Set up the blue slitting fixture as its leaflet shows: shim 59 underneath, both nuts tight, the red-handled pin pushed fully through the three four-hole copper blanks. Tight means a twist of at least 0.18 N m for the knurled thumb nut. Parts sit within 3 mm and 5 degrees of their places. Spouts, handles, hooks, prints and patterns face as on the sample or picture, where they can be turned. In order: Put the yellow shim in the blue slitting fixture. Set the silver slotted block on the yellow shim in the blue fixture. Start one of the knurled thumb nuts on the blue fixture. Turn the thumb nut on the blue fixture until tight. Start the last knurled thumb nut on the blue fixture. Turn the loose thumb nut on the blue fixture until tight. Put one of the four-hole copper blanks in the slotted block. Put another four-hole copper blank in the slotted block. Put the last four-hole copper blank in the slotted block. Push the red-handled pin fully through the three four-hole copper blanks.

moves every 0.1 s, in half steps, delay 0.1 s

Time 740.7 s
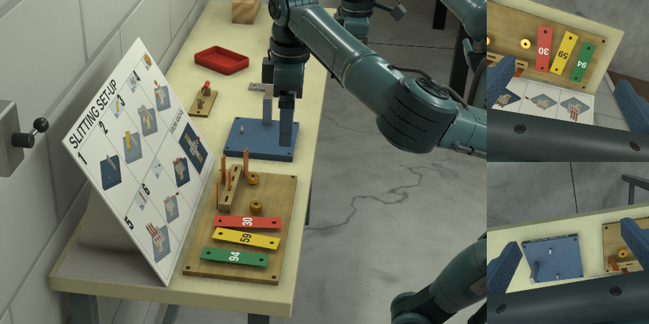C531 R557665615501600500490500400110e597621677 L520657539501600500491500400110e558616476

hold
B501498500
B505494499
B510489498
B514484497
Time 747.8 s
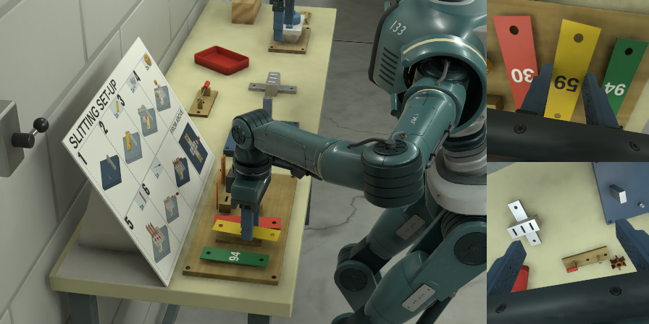C531 R524669681501600500461500408091e573625737 L506709542500600500474500404034e554644485

R487564579500586500460 L507438585500496500500e443468534
R487574582499594501460e550536526 L509452609
R489584575499596501500 L511466619500496500500
R490590565500594500500 L511480624501496499500
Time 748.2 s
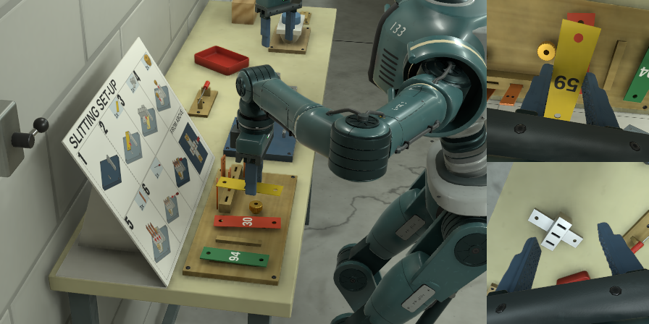C531 R522686698500600499411500454055e583633743 L508697564499600499476499403034e538636496

R492588548501586499500 L512492626501496499500
R493576530501576501500 L511496627503496500500
R497558514501554501500 L509502626503496500500
R499540507500534500500 L509508626
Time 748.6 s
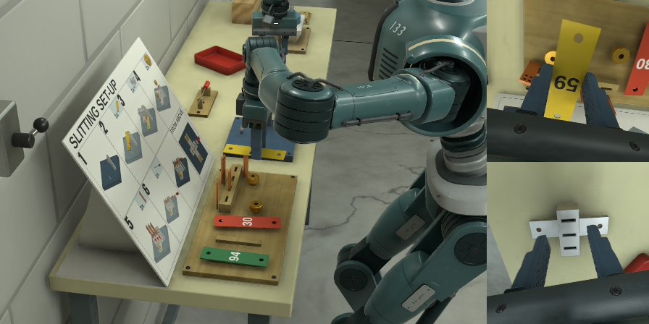C531 R521703706501600500400501508042e585639744 L511697592500600500479500402034e520633518

R499520501500516500500 L511512627501496501500e449496623
R500506500 L511514624501496501500e461498624
L511520621501496501500e473506624
L509526620503496500500
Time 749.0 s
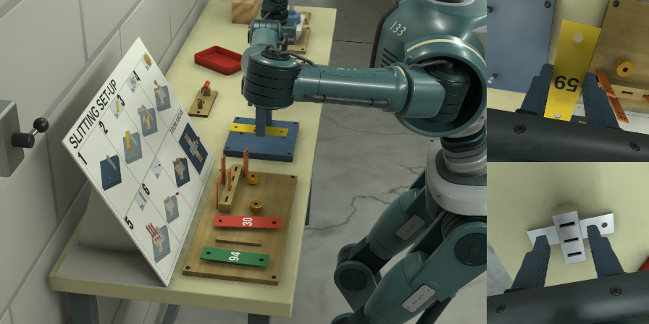C531 R521706706501600500401501515042e585640744 L513700619500600499482499402034e511633546

L508530607
L506530586500498500500
L503530558
L499526533501498501500
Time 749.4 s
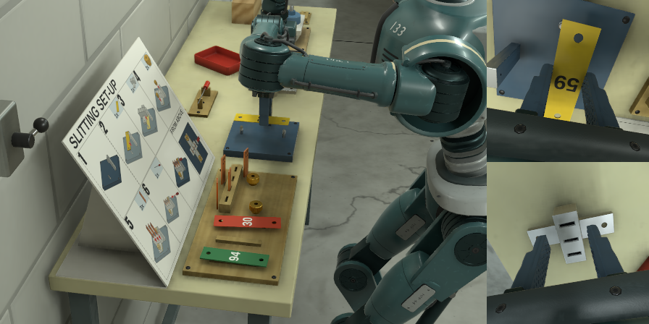C531 R521706706501600500401500515042e585639744 L515706639501600499484499401034e511638565

L497514514
L499504504
hold
hold
hold
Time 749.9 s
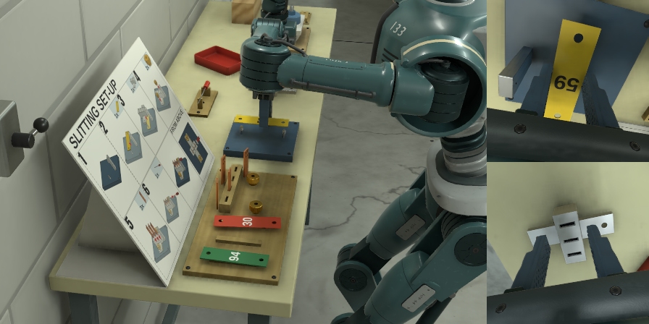C531 R521705706501600500401500515042e585639744 L515708641500600500484500401034e511639567

L500502497
L501508499
L503510497499500499500
L503510497
L501512499
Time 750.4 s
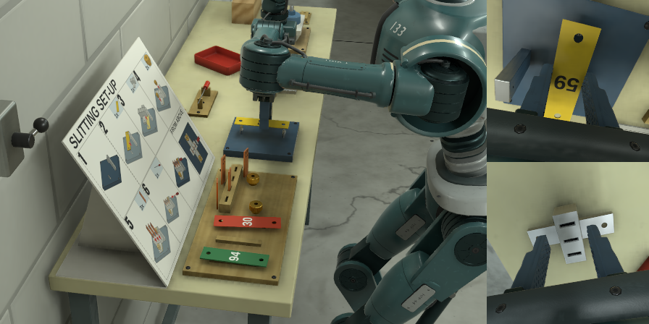C531 R521705706501600500401500515042e585640744 L515710640501600499484500401034e511640567

L501512499
L500510500
L500510500
L500512500
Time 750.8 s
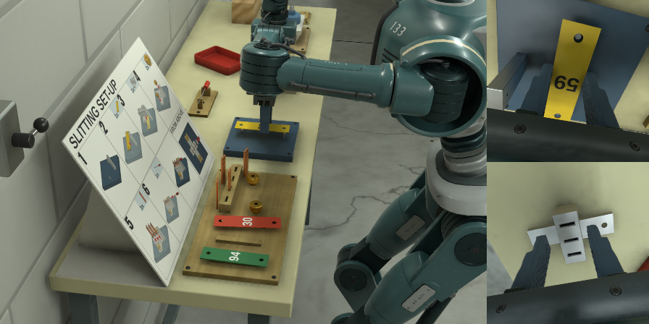C531 R521705706501600500401500515042e585639744 L515712640501600499484499401034e511642567

L500514500
L499512501
L500510500
L500510500
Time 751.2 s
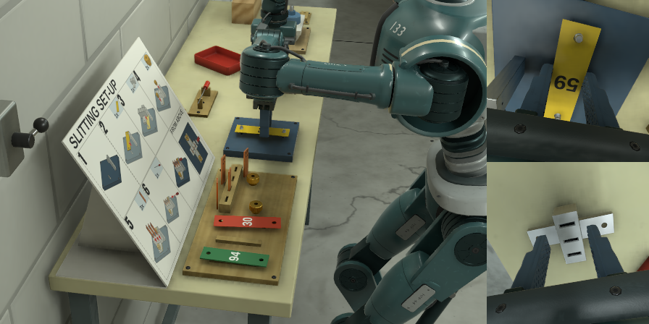C531 R521705706501600500401500515042e585640744 L516715640501600499484500401034e511643567

L500512500
L500512500
hold
hold
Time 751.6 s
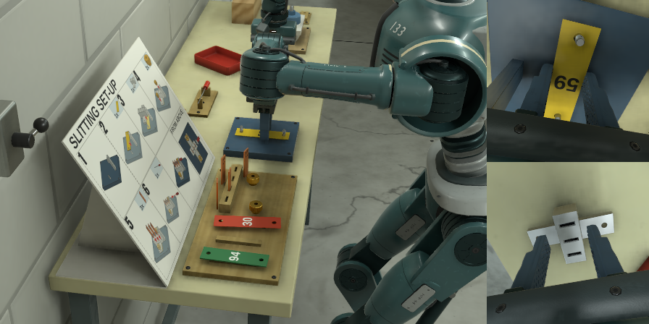C531 R521705706500600500401500515042e585639744 L516717640501600500484500401034e511644568

hold
L500502500500500500510
hold
hold
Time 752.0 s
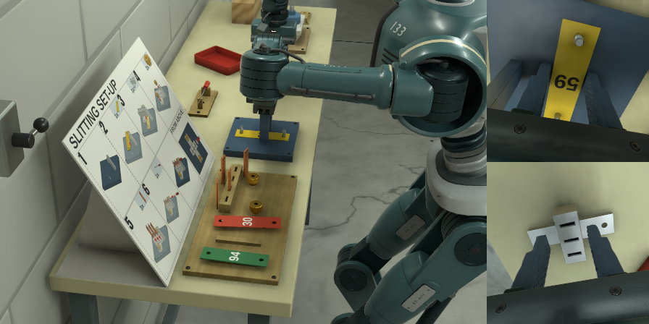C531 R521705706500600500401500515042e585639744 L516717640501600500484500401044e511644567

hold
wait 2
R502512510500502500500 L503486497500492500493
R503526517 L505466489500480500500
R503532517e509502503 L512448467500460500500
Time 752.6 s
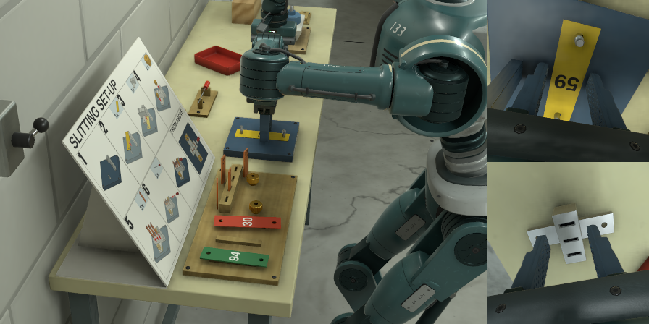C531 R521707707501600500401501516042e585640744 L516715640501600500489500401039e510642566

R502532516 L516442440500440500500
R500532511 L508448411500424500500e503454411
R502532510 L501462390500416500500
R502528507 L496476380500414500500
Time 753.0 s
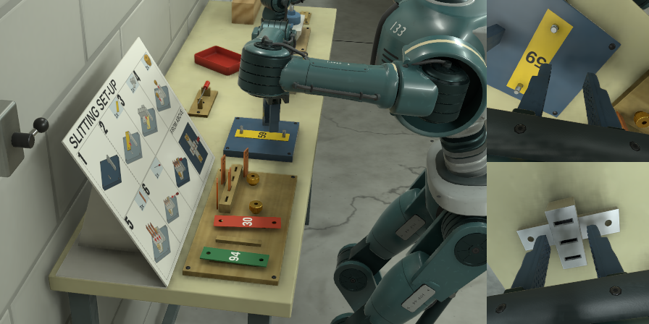C531 R521716711501600500401501516042e586642744 L518702621500600500544500410037e511633547

R500524503 L492486376500412497500
R501514501 L488494374500412497500
L485500374499412499500
L481506376497414500500e560502389
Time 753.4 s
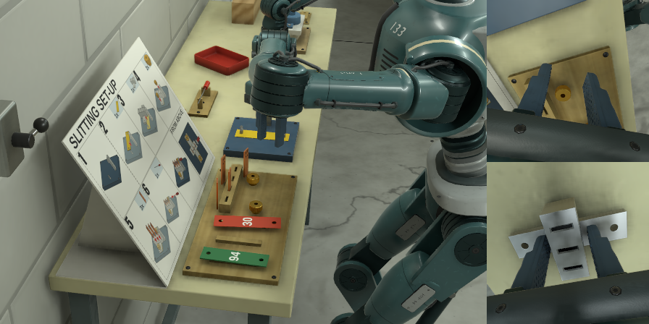C531 R522719711501600500401501516042e586642744 L516700597501600501587500450037e520632519

L477512380500416500500e569508397
L474518397500424500500
L473522416499436499500
L473522444497452500500
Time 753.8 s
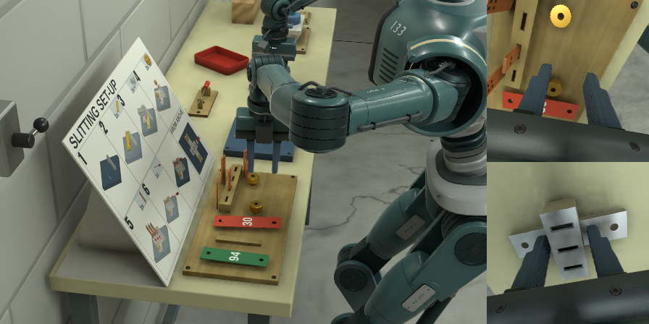C531 R522719711501600500401500516042e586642744 L511703573500600501600500508037e533636501

L478518471499470501500
L488510489499486501500
L496504496
hold
